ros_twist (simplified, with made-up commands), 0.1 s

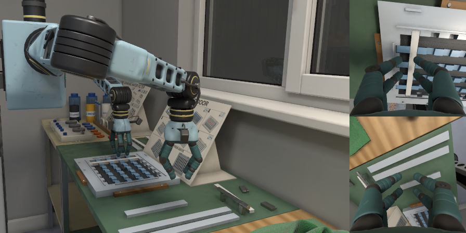R 347 -375 135, 0 0 -100, -93 37 0, 22, tips 19 -19 131, 19 19 131, -19 19 131, -19 -19 131. L 355 130 51, 0 0 -100, 8 -100 0, 21, tips 19 19 131, 19 -19 131, -19 -19 131, -19 20 131. Base. Camera -34 -1079 421, 45 87 -18, 89 -45 3

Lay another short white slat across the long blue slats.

right_twist: {linear: {x: 0.000, y: 0.000, z: 0.000}, angular: {x: 0.00, y: 0.00, z: 0.00}}
right_gripper: {position: 0.022}
right_thumb: {thumb_x: 0.000, thumb_y: 0.000, thumb_z: 0.000}
right_index: {index_x: 0.000, index_y: 0.000, index_z: 0.000}
right_middle: {middle_x: 0.000, middle_y: 0.000, middle_z: 0.000}
right_ring: {ring_x: 0.000, ring_y: 0.000, ring_z: 0.000}
left_twist: {linear: {x: 0.135, y: 0.193, z: -0.003}, angular: {x: 0.00, y: -0.02, z: 1.19}}
left_gripper: {position: 0.022}
left_thumb: {thumb_x: 0.000, thumb_y: 0.000, thumb_z: 0.000}
left_index: {index_x: 0.000, index_y: 0.000, index_z: 0.000}
left_middle: {middle_x: 0.000, middle_y: 0.000, middle_z: 0.000}
left_ring: {ring_x: 0.000, ring_y: 0.000, ring_z: 0.000}
cmd_vel: {linear: {x: 0.000, y: 0.000}, angular: {z: 0.00}}
